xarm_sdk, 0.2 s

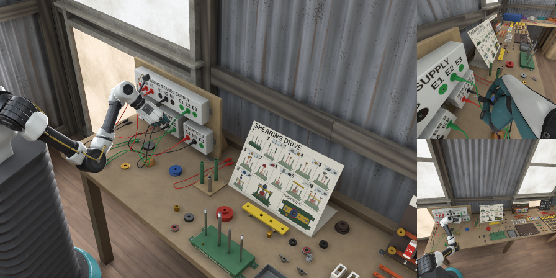R 485 -473 219, 55 -8 -83, -29 -95 -10, 1, tips 17 36 106, 19 59 108, 7 45 63, -10 43 56, -22 42 51. Base. Camera -830 -1340 1271, 72 36 -59, 44 -90 0
arm.set_servo_cartesian([484.9, -473.1, 219.4, -173.4, -33.0, -20.5])
arm.set_gripper_position(7)
arm.move_thumb(17.2, 36.0, 105.9)
arm.move_index(18.6, 58.6, 107.7)
arm.move_middle(6.6, 44.9, 63.0)
arm.move_ring(-10.5, 42.6, 55.6)
arm.move_little(-21.8, 41.6, 51.2)
base.move(0.0, 0.0, 0.0)

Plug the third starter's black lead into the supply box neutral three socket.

arm.set_servo_cartesian([504.0, -449.5, 225.2, -169.2, -33.2, -21.1])
arm.set_gripper_position(0)
arm.move_thumb(18.1, 40.1, 104.4)
arm.move_index(19.3, 54.1, 105.0)
arm.move_middle(6.6, 44.9, 63.1)
arm.move_ring(-10.7, 42.9, 55.2)
arm.move_little(-21.0, 40.7, 51.9)
base.move(0.2, 0.0, 0.0)
